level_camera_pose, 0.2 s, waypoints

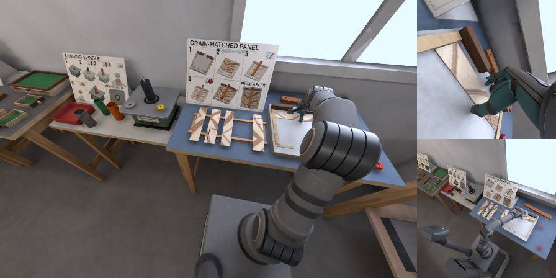R 441 473 492, 33 94 -4, 19 -2 98, 35, tips 13 7 105, 13 72 106, 5 37 62. Base. Camera 1371, 0 80 60, 100 0 0
R610618373533594496519498598035t500500500i500500500m500500500 B500500500

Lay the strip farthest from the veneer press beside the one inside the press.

R610613372533594497515498599031t500504500i500496500m500500499
